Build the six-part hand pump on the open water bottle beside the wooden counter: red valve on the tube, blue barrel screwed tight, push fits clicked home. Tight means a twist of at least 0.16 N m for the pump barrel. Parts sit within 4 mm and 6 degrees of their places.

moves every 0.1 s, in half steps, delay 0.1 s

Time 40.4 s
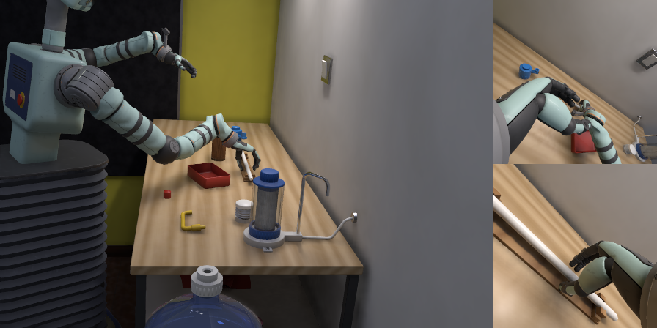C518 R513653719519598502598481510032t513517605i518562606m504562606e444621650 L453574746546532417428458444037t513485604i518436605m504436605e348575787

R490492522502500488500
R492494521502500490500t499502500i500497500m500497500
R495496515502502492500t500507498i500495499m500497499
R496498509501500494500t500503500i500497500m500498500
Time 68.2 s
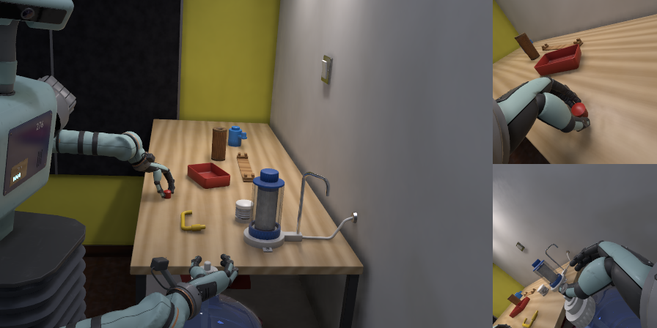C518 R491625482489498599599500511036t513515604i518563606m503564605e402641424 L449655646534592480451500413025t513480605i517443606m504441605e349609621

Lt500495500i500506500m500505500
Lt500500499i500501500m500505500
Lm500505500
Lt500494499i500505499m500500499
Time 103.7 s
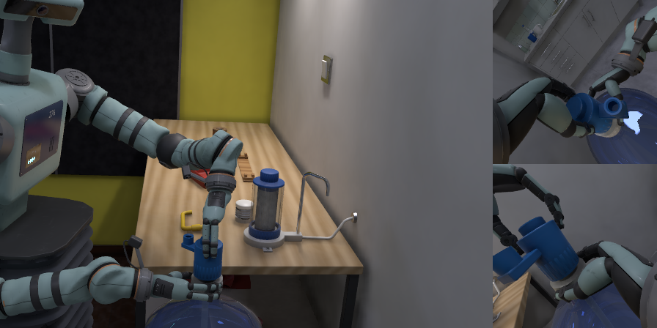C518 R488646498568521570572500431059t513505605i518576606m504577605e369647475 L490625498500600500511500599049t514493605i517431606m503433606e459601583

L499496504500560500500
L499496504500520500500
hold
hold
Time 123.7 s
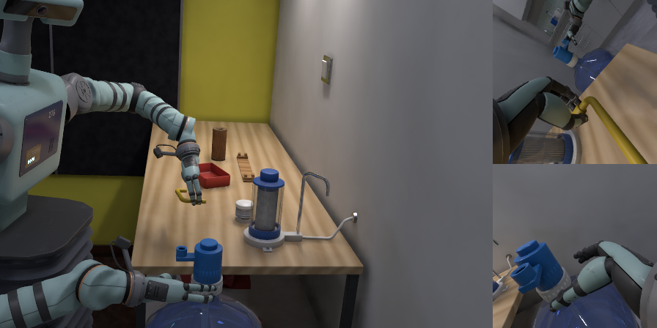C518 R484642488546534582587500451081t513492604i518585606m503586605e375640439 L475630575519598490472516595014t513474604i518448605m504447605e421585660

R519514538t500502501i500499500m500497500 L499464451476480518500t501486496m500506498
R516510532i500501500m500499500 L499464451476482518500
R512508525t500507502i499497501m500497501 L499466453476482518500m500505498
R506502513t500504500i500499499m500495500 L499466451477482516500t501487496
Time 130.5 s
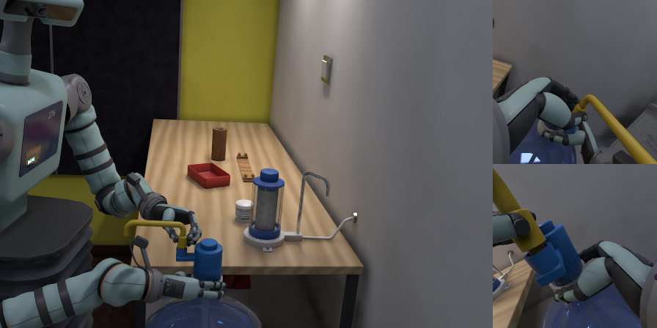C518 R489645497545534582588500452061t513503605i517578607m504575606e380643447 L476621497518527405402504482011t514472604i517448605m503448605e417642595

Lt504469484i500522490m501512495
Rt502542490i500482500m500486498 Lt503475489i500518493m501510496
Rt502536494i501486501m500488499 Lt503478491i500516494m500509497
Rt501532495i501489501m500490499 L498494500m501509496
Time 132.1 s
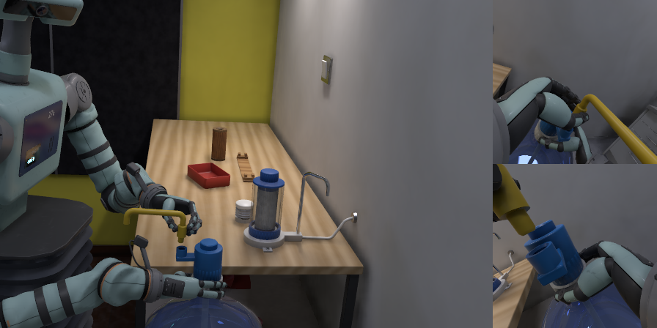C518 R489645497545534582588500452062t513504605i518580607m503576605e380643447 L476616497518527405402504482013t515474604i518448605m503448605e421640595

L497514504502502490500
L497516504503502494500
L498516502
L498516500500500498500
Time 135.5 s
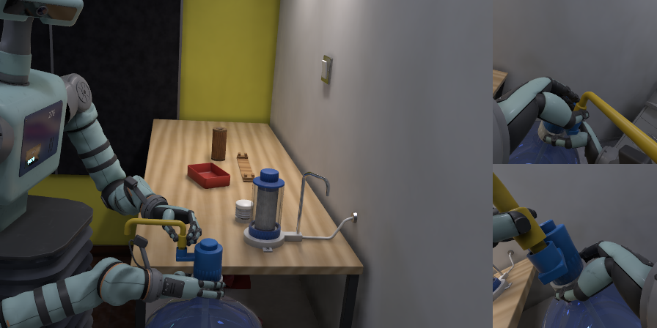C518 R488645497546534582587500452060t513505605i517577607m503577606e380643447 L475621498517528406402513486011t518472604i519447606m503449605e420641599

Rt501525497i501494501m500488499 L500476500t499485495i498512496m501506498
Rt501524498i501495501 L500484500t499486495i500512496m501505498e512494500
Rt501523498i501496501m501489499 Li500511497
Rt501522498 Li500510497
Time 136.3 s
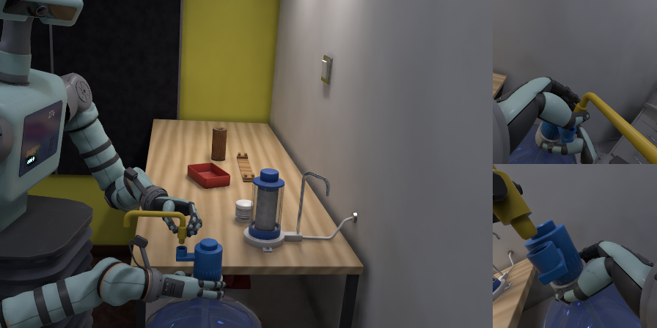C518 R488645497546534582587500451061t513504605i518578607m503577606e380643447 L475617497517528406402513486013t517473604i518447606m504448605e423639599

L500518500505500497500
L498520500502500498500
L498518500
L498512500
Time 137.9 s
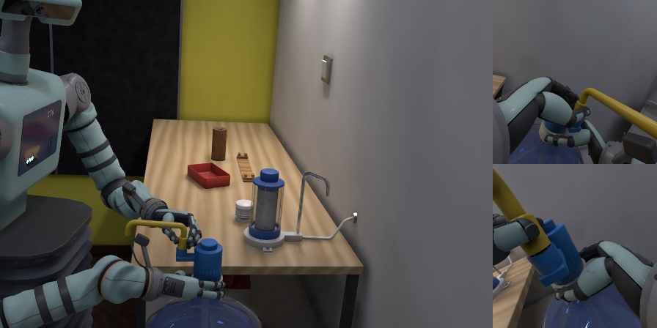C518 R488646498545536582587503451059t513506605i519577607m504577606e381643448 L475624497518530406403519487009t523469603i519447606m504449605e420641600

L500514498
hold
hold
L501516496
Le500500502
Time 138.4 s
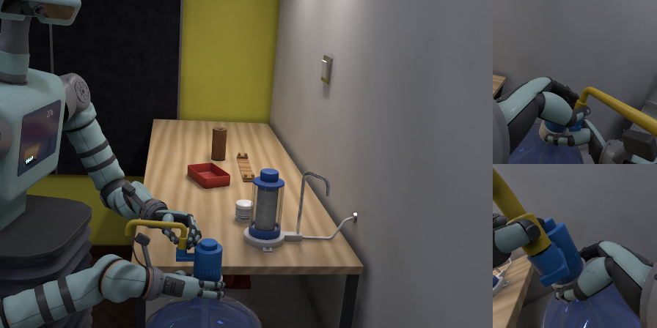C518 R488646498544537582587503451059t514506605i519577607m504577606e381643447 L475624497518529406403519487009t523469603i519446606m505448605e420641600

hold
hold
R502504500502500500500 L500510498
R502500500503500496500 L500502500
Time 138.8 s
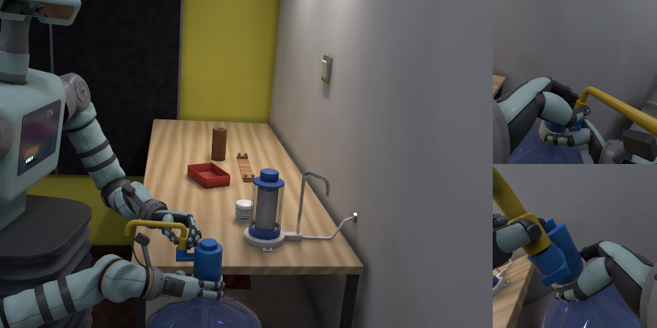C518 R488646498544537582587503451059t514506605i519577607m504577606e381643447 L475624497518529406403520487009t523469602i519446606m505448605e420640600

R502498498503500496500 L500496500
R500496498503500496500 L498490500
R500496498
R500496498500498498500 L498494500
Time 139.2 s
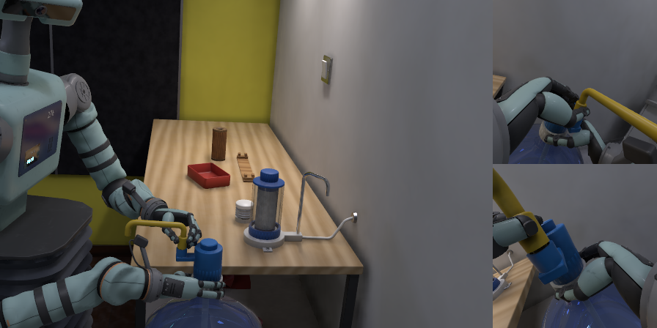C518 R488646498546534582587500451059t513505605i518577607m503577606e380644448 L475623497518530406403519487009t522469603i519447606m504449605e421640600

hold
R500496498500500500500
L498496502
Rt503545487i500479500m501481497 Lt499465478i498529485m500515493
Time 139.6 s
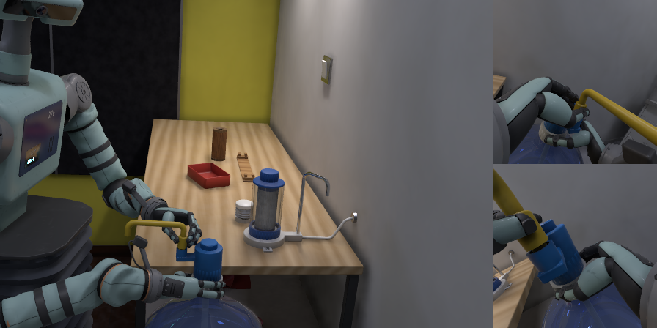C518 R488645498546534582588500452059t513505605i517577607m503576606e380643447 L475623497518530406403518487009t521470603i518447606m504449605e421640600

Rt502538491i500485500m501484498 Lt498470484i498525488m500513494
Rt502533494i500489501 Lt498474487i498522490m500512495
Rt501530495i500491501m501486499 L498492500t497476489i499520492m500510496
Rt501527496i500493501m501487499 L498486500t497478490i497518493
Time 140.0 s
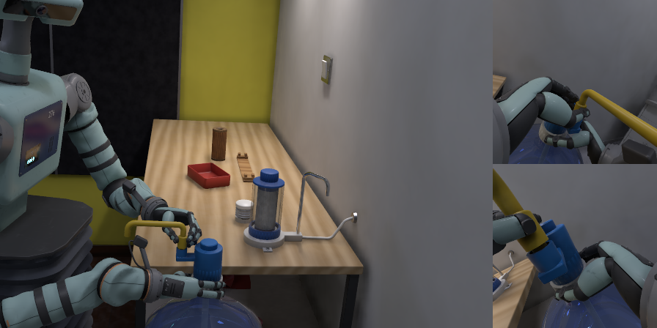C518 R488645498546534582587500452059t513505605i517577607m503576606e380643447 L475623497518530406403518487010t521471603i520447606m504449605e421640600

Rt501525497i500494501 L500482500t497483494i495512496m499507498
Rt501524497i500495500m500488499 L500480500t497486495i498511496m499506498
Rt501523497 L498480500t498486495m500505498
Rt501523498i500496500 L498484500i500511497e510496500
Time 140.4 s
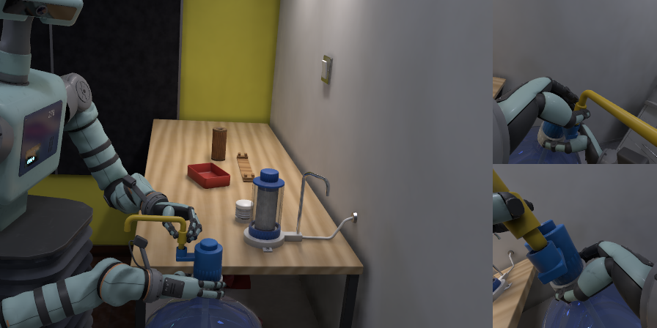C518 R488645497546534582587500451060t513504605i517578607m503577606e380643447 L476619497518530406402518487011t520472604i517447606m503449605e422640599

Rt500522498m501489499 Li500510497e510496502
hold
Rt500522498i500497501
L498496502
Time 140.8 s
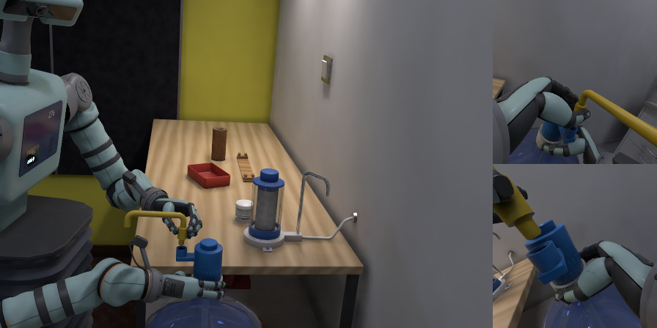C518 R489645498546534582587500452060t513504605i517578606m503576606e380643447 L476618497518530406402518487011t520472604i517447606m503449605e424639599

hold
hold
L500500500505502497500
L500500500509506496500
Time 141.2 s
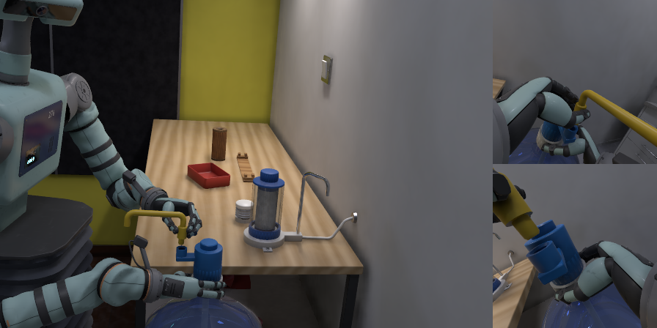C518 R489645497546534582587500451061t513504605i517578607m503576606e380643447 L475617497518531406403518487011t520472604i517447606m503449605e424639599

L500500500512510492500
L500500500514510490500
L498510500509506494500t499486495i500510497m500504499
L498518500504504499500
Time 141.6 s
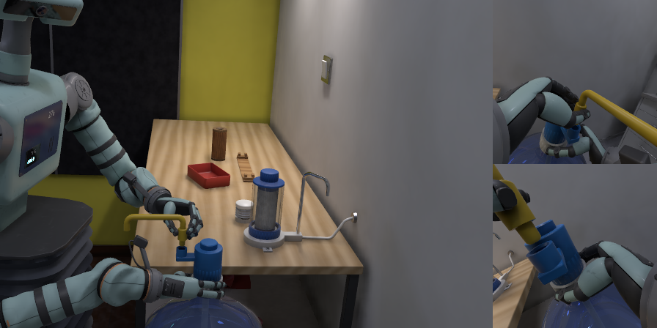C518 R489645497546534582587500451061t513504605i517578607m503576606e380643447 L476619497514538409403525495011t520472604i517447606m503449605e429636602

L498516502
L498512502
hold
L500500500
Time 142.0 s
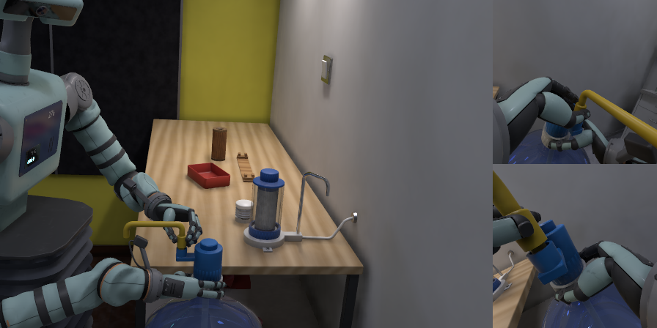C518 R489645497546534582587500451061t513504605i517578607m503576606e380643447 L475622497513539409403525497011t520472604i517447606m503449606e428636604

hold
Rt500521498
L498496500500500498500t499490497i500507498m500503499
Lt500496499i500502499m500501499
L498498500t500501500i500499500m500499500
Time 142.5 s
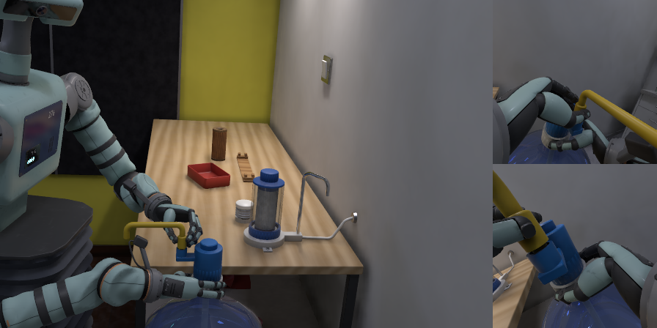C518 R489645497546534582587500451061t513504605i517578607m503576606e380643447 L475622497513539409403525497012t520472604i518447606m503449606e428636604

Lt500501500i500499500m500499500
Lt500502500i500499500m500498500
Lt500502500i500498500m500497500
Lt498505500i500494500m500493500
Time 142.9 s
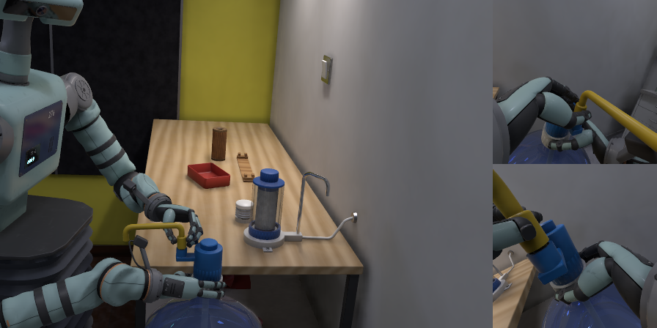C518 R489645497546534582587500451061t513504605i517578607m503576606e380643447 L475623497513539409403525497017t521475604i518445606m503446606e428636604

Lt495506500i500496499
Lt494504500m500497499
Lt495502500
L500498502498500502500m501500500
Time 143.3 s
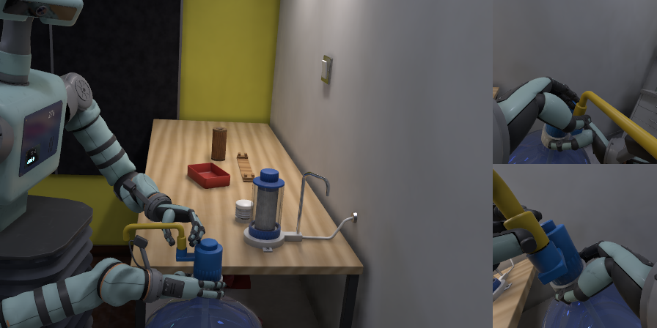C518 R489645497546534582587500451061t513504605i517578607m503576606e380643447 L475623497513539409403525497026t516480604i518441605m503441605e428636603

L500496502493498505500t498500500
L498496502486496510500i500501500e486508497
L498496502479496514500
L498496502477496516500
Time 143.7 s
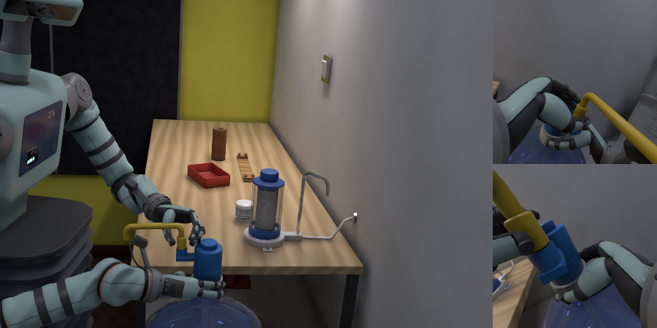C518 R489645497546534582587500451061t513504605i517578607m503576606e380643447 L475622497513532406402520493026t513480604i518441605m504441605e426637603

L498498502474494517500
L500496502474494517500
L498496502479496514500
L498496502484496511500
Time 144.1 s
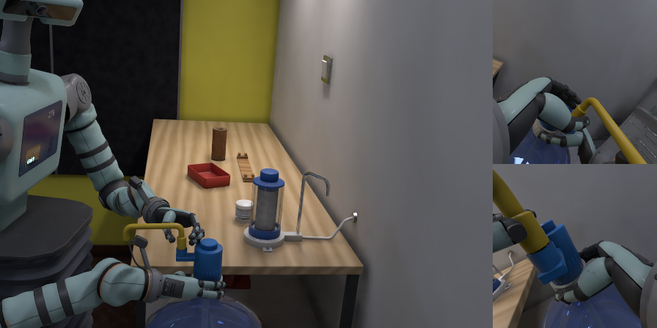C518 R489645497546534582587500451061t513504605i517578607m503576606e380643447 L475621498513516402401505487026t513480604i518442605m504441605e418641600

L498498500491498506500
hold
hold
Lt500498500i500502500m500503500
Lt500496500i500504500m500505500
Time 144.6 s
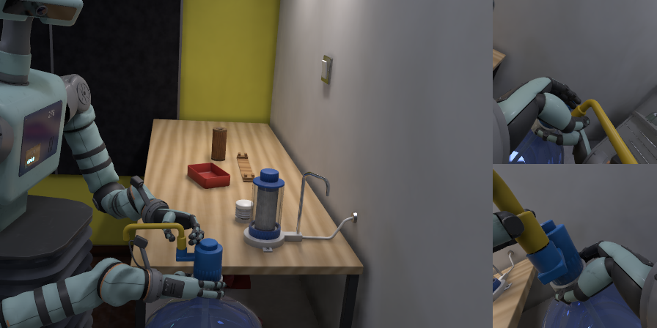C518 R489645497546534582587500451061t513504605i517578607m503576606e380643447 L475621498514511402401500486026t513480604i518442605m504441605e415643599

Li500504500m500505500
Lt499497500i500504500m500505500
Lt499497500i500504500m500505500
Lt500502500i500504500m500500499
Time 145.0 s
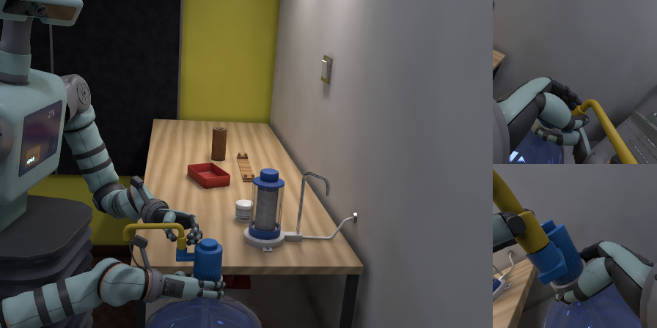C518 R489645497546534582587500451061t513504605i517578607m503576606e380643447 L475621498514511402401500486018t513476604i518446605m504446606e415643599

Lt500502500
Lt501486496i500508497m500506497
Lt503471489i499517493m500512496
Lt505463481i499523488m500515494
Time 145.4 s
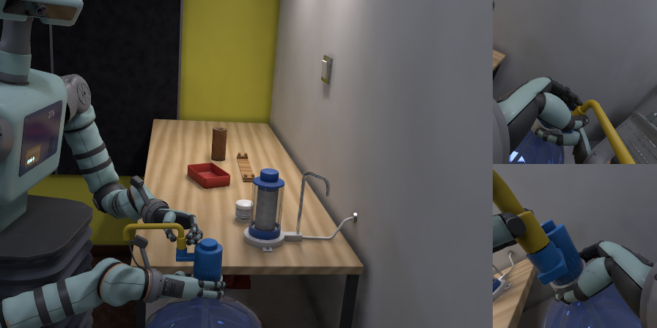C518 R489645497546534582587500451061t513504605i517578607m503576606e380643447 L475621498514511402401500486016t513476604i518449605m504447605e415643599

Lt505465482
Lt504469485i499522489
Lt505467482i499524488m501515493
hold
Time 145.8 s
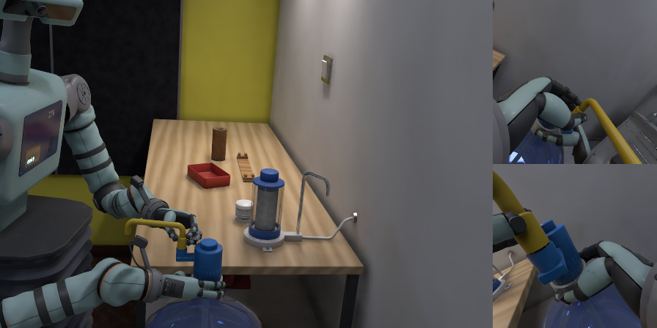C518 R489645497546534582587500451061t513504605i517578607m503576606e380643447 L475621498514511402401500486012t513473604i517449605m502448605e415643599

Lm502516493
L498498500500498500500i498522488
L498498502500492500500
L496498501500484500500
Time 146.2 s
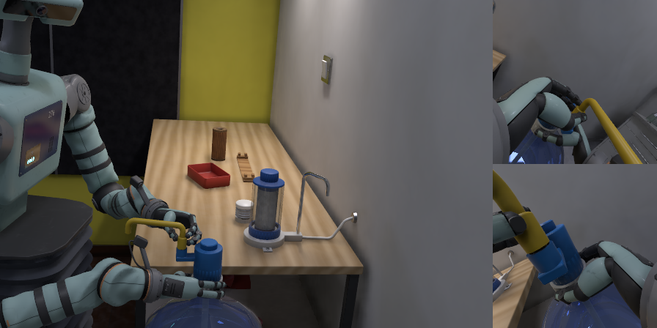C518 R489645497546534582587500451061t513504605i517578607m503576606e380643447 L475621498515511402401500485011t513472603i518450605m502448606e414643598

L494498499500480500500
L496498499500482502500e464510465
L496498499500490502500
L498498500500496500500
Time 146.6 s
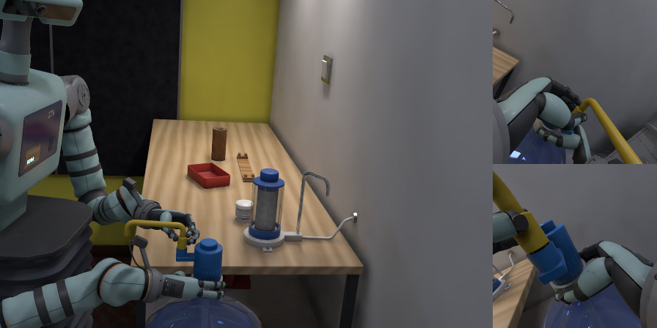C518 R489645497546534582587500451061t513504605i517578607m503576606e380643448 L475621498528511404404500472011t513472603i518451605m502448606e406646591

Lt504467482m502517491
hold
Rt500527497i500493501m500488499 Lt504470485i498520490m500515492
R500498500500500502500t501541490i500482500m501482497 L498500500t503473487i498517492m497514493
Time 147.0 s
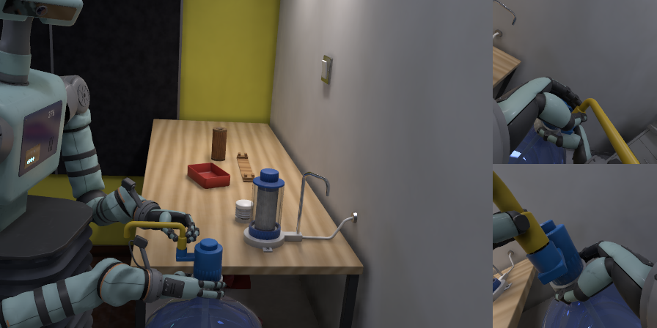C518 R489645497546534582587500451061t513504605i517578607m503576606e380643448 L475621498529511405404500471011t513473604i519451604m507448605e405646590

R500500500499500504500t503548485i500476499m501480496 L498504500
R500502500499498506500t503549484i500476498m501478496 L498508500t504469484i499520490m500516492
R500504500501498506500 L500512500t506465480i500523488m501517491
R502506500500500508500 L502516500t507462477i500525486m502518490
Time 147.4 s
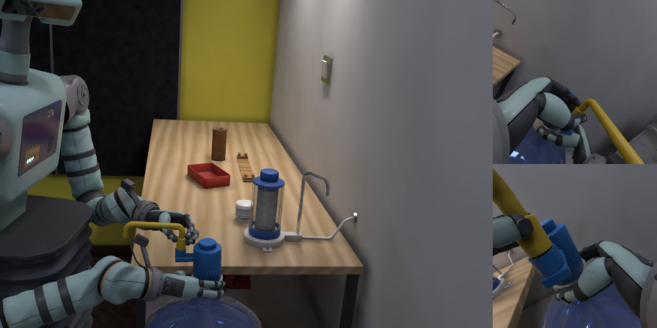C518 R488645498545535582587502452059t512506605i519576607m504577606e380643447 L475621497529510405404501471011t512473604i516450604m502449605e405646590

R502508500498500508500m499477496 L502516502t506462477
Lt506462476m502516492
L502514500
Rt505547484
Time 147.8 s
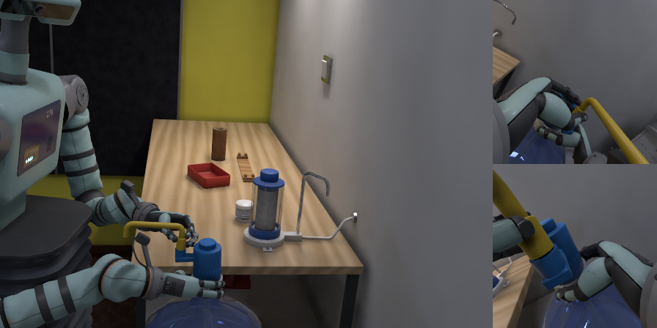C518 R488646498544537582587503451059t512506605i520577607m505578606e381643448 L475622498529509405404501471010t514473603i519451604m499449605e404646590

L502514500
hold
hold
hold
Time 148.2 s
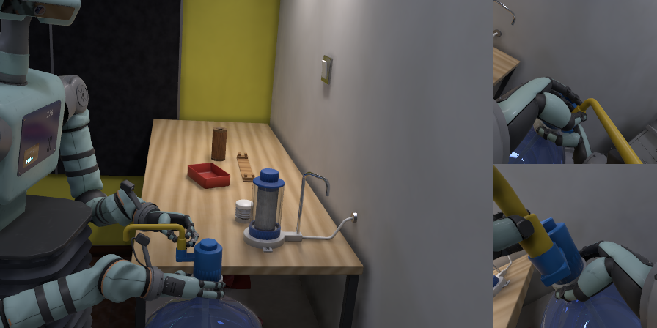C518 R488646498544537582587503451059t513506605i520577606m505577606e381643448 L475622498528509405404502472010t513472603i519450604m500448605e405646590

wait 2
R502502498502500500500 L502508500
R502500498503500496500 L502502502
R500496498501500494500 L500498502
R500494498501500494500 L500494502
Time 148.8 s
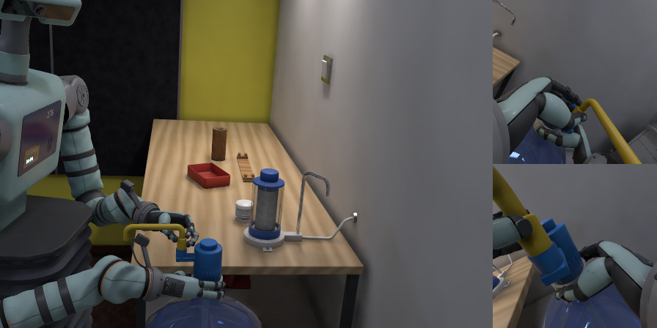C518 R488646498545536582587502452059t513506605i519577606m504577606e381643447 L475621498529510405404501471010t513472603i519451604m500448605e405646590

hold
L498496502
hold
hold
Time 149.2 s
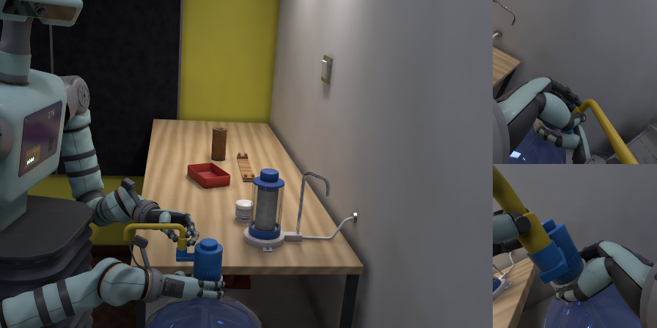C518 R488646498545534582588500452059t513506605i518577606m503577606e380644447 L475621498529511405404500471010t511472603i518451604m499448605e405646590

Lt504479491i499513494m503509496
L498498502t501500500i500501500m500501500
Lt500501500i500499500m500499500
Lt500501500i500498500m499499500
Lt500501499m500498499
Lt501501500i500498500m499498500
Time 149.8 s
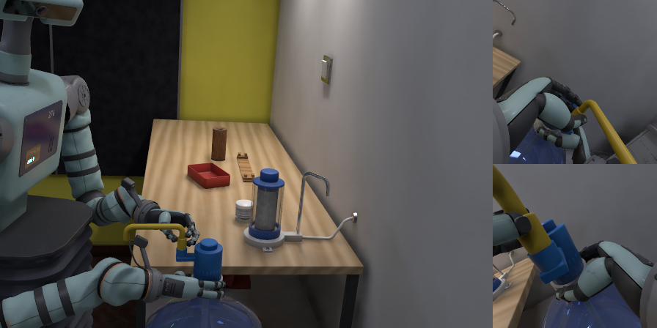C518 R488646498545534582588500452059t513506605i518577606m503577606e380643447 L475621498529511405404500471015t511475604i518449605m499446606e405646590

Lt501505500i500493500m501495499
Lt501504501i500492501m502496500
Lt501503501i500495501m503498500
Li500499500m503500500
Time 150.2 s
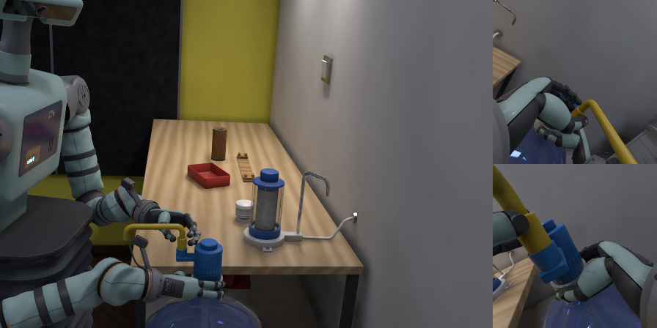C518 R488646498545534582588500452059t513506605i518577606m503577606e380643447 L475621498529511405404500471024t512479604i518443605m500442605e405646590

L500498500
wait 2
Lm501500500
L498498502
L493496513
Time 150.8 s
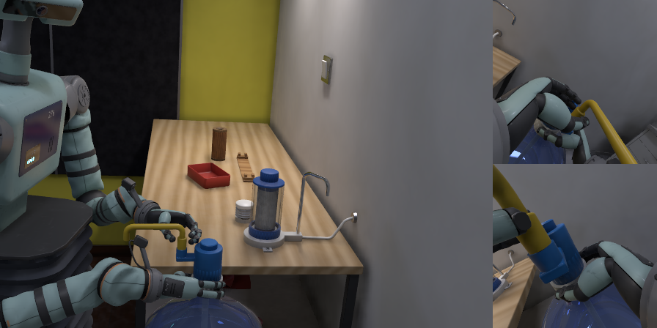C518 R488646498545534582588500452059t513506605i518577606m503577606e380643447 L475621498529511405404500471025t512480604i518442605m503441605e405646590

L490496531i500499500e498500532
L489496559502500500500e495500558
L492496586506498503500t500503500i500497500m500498500e490498575
L506502597513492507500e495492577
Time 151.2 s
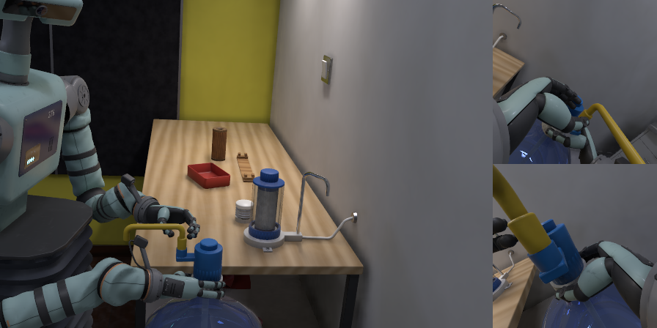C518 R488646498545534582588500452059t513506605i518577606m503577606e380643447 L474621505529511405404500471026t512480604i518441605m504441605e404646597

L522510596519488510500i500497500m500497500e507486571
L529512593520488512500t501503500i500497500m500497500e510482565
L531512594520488514500m500497500e511480561
L531512594520486512500t500504500i500497500m500496500e509476559
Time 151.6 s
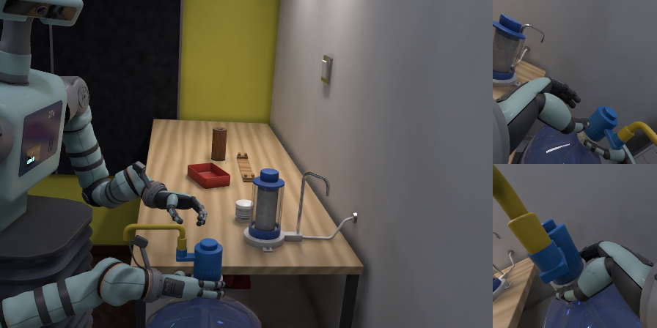C518 R488646498545534582588500452059t513506605i518577606m503577606e380643447 L478623526534525409407497464032t512483604i518438605m504438605e404643613

L531514594522486512500t500503500m500498500e509474559
L531514594522486512500t500504500i500496500m500496500e509472557
L529514591522486512500i500498500m500498500e508470554
L529512591522488512500t500505500i500496500m500496500e508466553
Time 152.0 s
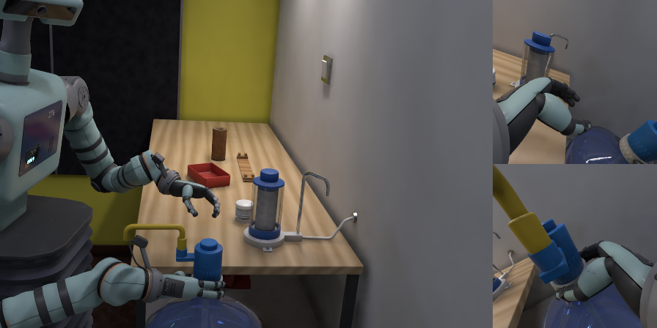C518 R488646498545534582588500452059t513506605i518577606m503577606e380643447 L485627548539542418411494455039t513486604i518435605m504435605e406638627

L531512592522488512500t500502500i499498500m500498500e507464550
L531514592520486512500t500505500i499495500m500495500e507464546
L529514591520486512500t500502500i500498500m500498500e508462544
L529512591522486512500t500505500i500495500m500495500e509462540
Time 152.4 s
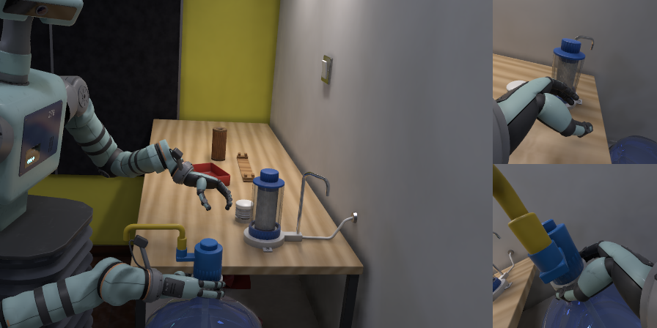C518 R488646498545534582588500452059t513506605i518577606m503577606e380643447 L492631569541559430416494446047t512490604i518431605m503431605e407629639

L531512592522486512500t500502500i500498500m500498500e509460536
L531512592522488512500t500505500i500495500m500495500
L531514592522488512500t500502500i500498500m500498500
L532514590522486512500t500505500i500495500m500495500
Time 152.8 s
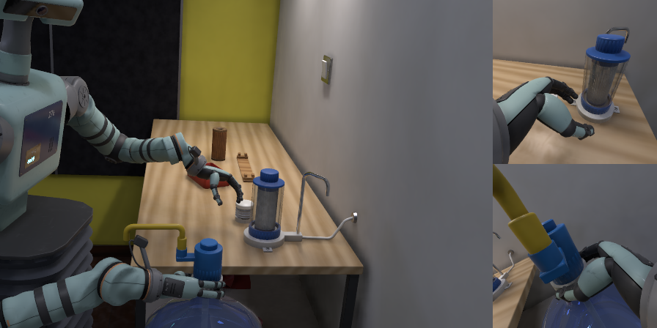C518 R488646498545534582588500452059t513506605i518577606m503577606e380643447 L499635590541573445422496437055t512494604i518427605m503426605e409620648

L530512587520486512500t500502500i500498500m500498500
L524510574518490512500t500505500i500496500m500496500
L518506556515492509500
L508502530
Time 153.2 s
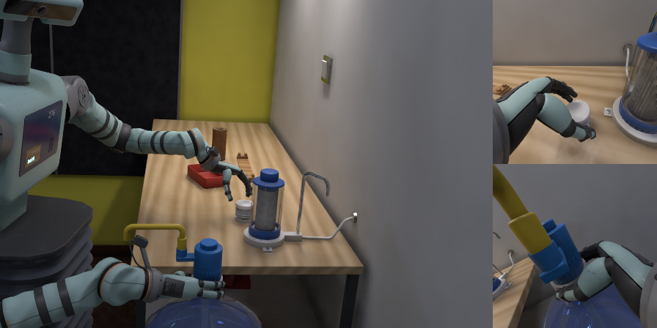C518 R488646498545534582588500452059t513506605i518577606m503577606e380643447 L506639610538584460429498430063t512498605i518423605m503422605e411614652

L500498508
L498496500
hold
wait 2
L499496496
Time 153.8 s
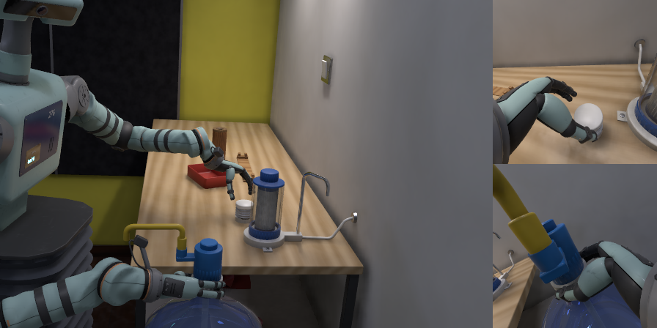C518 R488646498545534582588500452059t513506605i518577606m503577606e380643447 L507640614537585463430500428068t512501604i518421605m503421605e411613652

L499496494
hold
hold
hold
L500512498502500500500e502502498
